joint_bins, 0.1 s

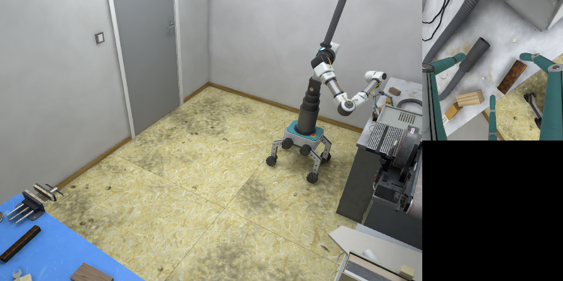R joints 60 30 -56 121 -139 100 53, 546 -6 79, 48 12 -87, -84 -22 -49, 133, tips 0 -73 200, 63 36 199, -63 36 199. Torso joints 246. Base. Camera 690 -2523 1384, -45 66 -60, 82 57 1

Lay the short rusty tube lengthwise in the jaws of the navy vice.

125 128 126 127 125 125 128 193 128 128 128 128 128 128 128 128 128 128 128 128 128
